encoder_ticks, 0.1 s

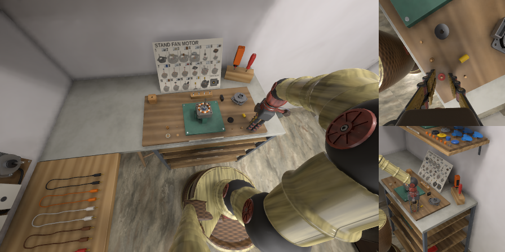R joints 23 -12 28 114 0 50 -95, 400 -156 44, 0 0 -100, 95 -31 0, 34. Torso joints 24. Camera 38 192 677, 47 2 -88, 3 -100 0
2311,1914,2370,3341,2051,2617,964,34,24

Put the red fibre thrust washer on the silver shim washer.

2311,1919,2362,3346,2051,2615,963,17,24
